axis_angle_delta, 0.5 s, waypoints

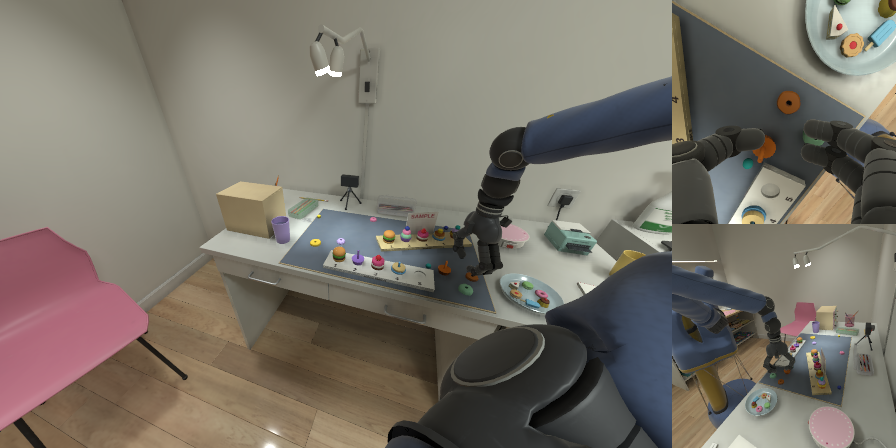R 301 -709 66, 0 1 -100, -87 49 0, 41, tips 0 -33 158, 15 31 160, -15 31 160. Base. Head -37 31. Camera 122 -62 534, 68 -52 -52, -60 -80 0

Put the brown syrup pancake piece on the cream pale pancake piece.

position: -1.7 -2.3 -2.3; rotation: -0.02 -0.01 1.00 4.3; gripper: 4.1; thumb: 0.0 0.1 0.0; index: 0.0 0.0 0.0; middle: 0.0 0.0 0.0
base: 0.0 0.0 0.0
head: 0.2 0.1
